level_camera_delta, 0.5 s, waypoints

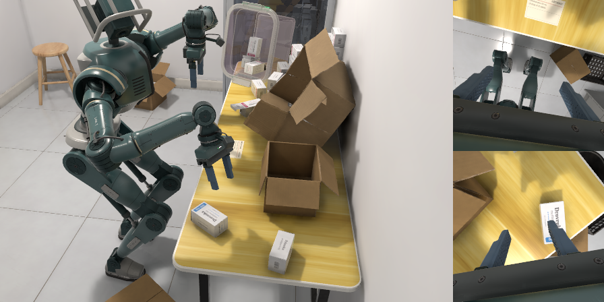R -4 732 948, 25 94 -22, -61 -2 -79, 62. L -100 594 1376, 0 100 0, -14 0 -99, 110. Camera 873, 1 55 83, 100 -1 0

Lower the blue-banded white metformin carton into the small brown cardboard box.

R445540474502511499519 L500500500500500500500
